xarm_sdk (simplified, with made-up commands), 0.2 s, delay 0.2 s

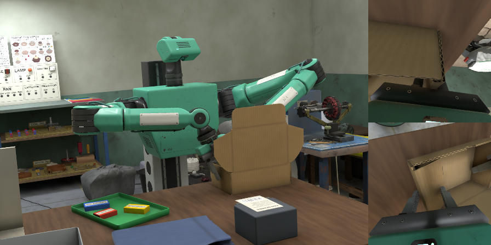R 574 -53 60, 21 34 -92, 7 93 36, 54. L 599 157 26, 55 2 -83, 8 99 7, 24. Base. Camera 2002 -819 472, -91 40 -14, 41 91 -6
right.set_servo_cartesian([573.6, -53.4, 60.3, 158.8, 9.7, 171.9])
right.set_gripper_position(417)
left.set_servo_cartesian([598.6, 156.6, 26.2, 175.0, 33.3, 172.8])
left.set_gripper_position(184)
base.move(0.0, 0.0, 0.0)

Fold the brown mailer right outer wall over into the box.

right.set_servo_cartesian([582.2, -60.1, 38.2, 166.2, 24.2, 170.1])
left.set_servo_cartesian([600.3, 158.3, 15.9, 174.5, 34.7, 172.6])
base.move(0.0, 0.2, 0.0)
